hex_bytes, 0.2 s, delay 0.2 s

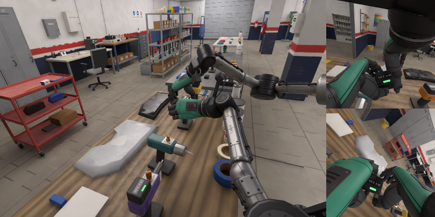R 75 320 633, 20 96 20, -93 12 34, 66, tips 14 10 124, 21 95 126, 4 86 125, -12 85 122, -28 87 109. L 64 334 601, -9 65 76, 98 19 -4, 47, tips 16 -14 124, 21 -76 125, 4 -76 125, -12 -76 122, -28 -71 109. Camera 1526, -2 48 88, 100 4 0

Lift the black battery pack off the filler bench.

7887FE7EB8008008004527FB7C080080382580080A8388007FF83D8007FF8407F3800800800800800800AB6800800800800800800800800800800800800800800800
